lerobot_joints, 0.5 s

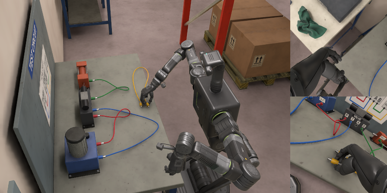R joints 87 101 -102 139 -127 39 -127, 340 -315 866, 4 21 -98, 100 6 5, 11, tips 15 32 124, 24 60 125, 6 57 125, -10 40 63, -21 39 56. L joints 140 77 -105 105 -70 105 -66, 385 356 1113, 4 -69 -73, -19 -72 67, 32, tips 15 -23 124, 24 -70 126, 6 -70 125, -10 -41 66, -21 -39 59. Torso joints 249. Base. Camera 670 1119 2264, -16 -72 -67, -98 21 1
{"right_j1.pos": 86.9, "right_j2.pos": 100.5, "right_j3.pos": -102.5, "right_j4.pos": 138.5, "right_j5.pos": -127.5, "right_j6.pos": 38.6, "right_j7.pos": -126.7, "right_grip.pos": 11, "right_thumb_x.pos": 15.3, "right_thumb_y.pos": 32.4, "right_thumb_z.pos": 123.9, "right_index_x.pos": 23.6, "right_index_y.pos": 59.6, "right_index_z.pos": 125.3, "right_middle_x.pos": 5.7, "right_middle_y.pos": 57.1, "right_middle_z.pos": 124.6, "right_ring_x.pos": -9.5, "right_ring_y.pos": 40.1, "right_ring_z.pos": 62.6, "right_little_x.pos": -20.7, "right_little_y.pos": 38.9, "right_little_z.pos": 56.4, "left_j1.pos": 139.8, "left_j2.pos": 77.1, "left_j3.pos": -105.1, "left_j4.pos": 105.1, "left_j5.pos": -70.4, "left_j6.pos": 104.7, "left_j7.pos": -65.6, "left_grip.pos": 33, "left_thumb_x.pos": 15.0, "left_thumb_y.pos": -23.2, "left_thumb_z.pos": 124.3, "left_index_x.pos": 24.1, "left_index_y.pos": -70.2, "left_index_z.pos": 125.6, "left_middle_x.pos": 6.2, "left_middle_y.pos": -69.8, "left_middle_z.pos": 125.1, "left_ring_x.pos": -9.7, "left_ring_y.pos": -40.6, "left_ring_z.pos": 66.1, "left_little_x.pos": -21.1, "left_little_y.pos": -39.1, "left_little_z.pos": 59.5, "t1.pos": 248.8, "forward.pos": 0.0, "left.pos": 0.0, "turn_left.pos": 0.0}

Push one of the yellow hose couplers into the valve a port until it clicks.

{"right_j1.pos": 95.0, "right_j2.pos": 101.1, "right_j3.pos": -96.8, "right_j4.pos": 143.3, "right_j5.pos": -122.5, "right_j6.pos": 53.3, "right_j7.pos": -118.1, "right_grip.pos": 0, "right_thumb_x.pos": 16.7, "right_thumb_y.pos": 49.1, "right_thumb_z.pos": 118.9, "right_index_x.pos": 22.1, "right_index_y.pos": 50.4, "right_index_z.pos": 122.2, "right_middle_x.pos": 6.0, "right_middle_y.pos": 48.7, "right_middle_z.pos": 121.4, "right_ring_x.pos": -9.9, "right_ring_y.pos": 40.4, "right_ring_z.pos": 57.4, "right_little_x.pos": -20.4, "right_little_y.pos": 39.0, "right_little_z.pos": 52.7, "left_j1.pos": 139.8, "left_j2.pos": 77.1, "left_j3.pos": -105.1, "left_j4.pos": 105.0, "left_j5.pos": -70.4, "left_j6.pos": 104.8, "left_j7.pos": -65.5, "left_grip.pos": 33, "left_thumb_x.pos": 15.2, "left_thumb_y.pos": -23.3, "left_thumb_z.pos": 124.3, "left_index_x.pos": 24.0, "left_index_y.pos": -70.1, "left_index_z.pos": 125.6, "left_middle_x.pos": 7.0, "left_middle_y.pos": -70.2, "left_middle_z.pos": 125.1, "left_ring_x.pos": -9.8, "left_ring_y.pos": -40.7, "left_ring_z.pos": 65.4, "left_little_x.pos": -20.9, "left_little_y.pos": -39.0, "left_little_z.pos": 59.5, "t1.pos": 248.4, "forward.pos": 0.1, "left.pos": -0.2, "turn_left.pos": 0.0}
